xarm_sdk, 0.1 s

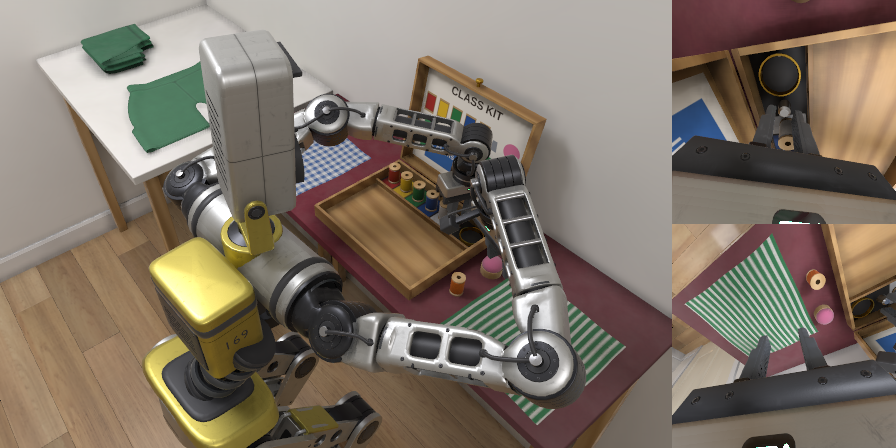R 364 -282 161, 19 -7 -98, 36 93 0, 40. L 504 -85 43, 3 7 -100, -91 42 0, 24. Base. Camera -286 -614 934, 45 55 -70, 75 -66 -3
right.set_servo_cartesian([363.6, -282.1, 161.4, -179.9, 11.6, 158.9])
right.set_gripper_position(310)
left.set_servo_cartesian([503.6, -85.0, 43.5, 179.9, 4.6, -114.8])
left.set_gripper_position(183)
base.move(0.0, 0.0, 0.0)

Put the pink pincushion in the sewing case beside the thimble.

right.set_servo_cartesian([375.3, -274.3, 150.4, -179.9, 11.6, 154.9])
right.set_gripper_position(495)
left.set_servo_cartesian([502.1, -76.1, 87.5, 179.9, 4.6, -116.3])
left.set_gripper_position(307)
